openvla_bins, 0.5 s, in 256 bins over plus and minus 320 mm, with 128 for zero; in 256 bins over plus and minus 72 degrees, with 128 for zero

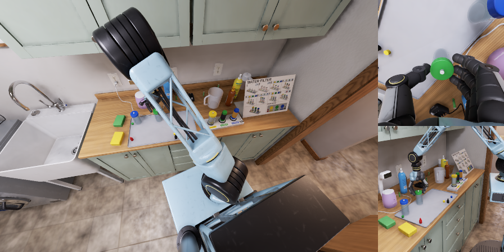R -248 -118 967, 1 58 81, -70 -58 42, 51, tips 0 -36 175, 30 34 177, 0 39 178, -30 34 177. Camera 1732, 0 -58 -81

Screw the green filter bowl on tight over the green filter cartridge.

137 122 120 128 124 123 58 128 131 127 128 125 128 128 123 127 128 124 128
